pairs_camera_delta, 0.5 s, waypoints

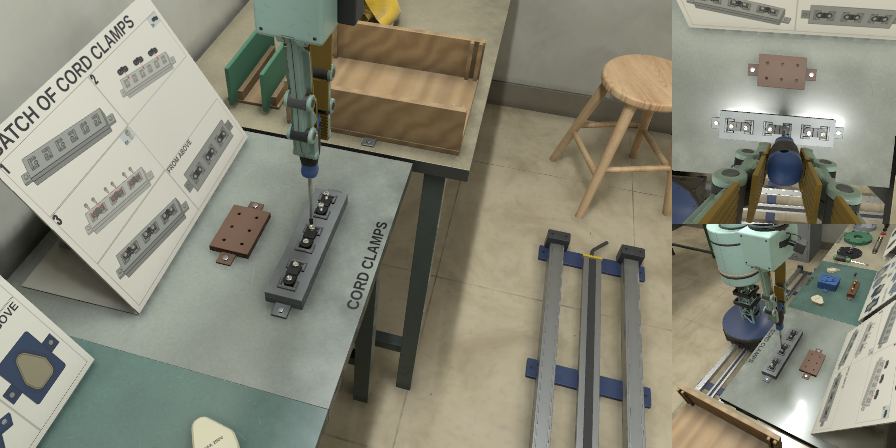R -32 -122 830, 0 70 72, 35 -67 65, 32. Camera 726, 0 -70 -71

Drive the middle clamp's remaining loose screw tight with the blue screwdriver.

position x=-1 y=-3 z=+4 rotation rx=+0.0 ry=-31.6 rz=-32.6 grip=-32
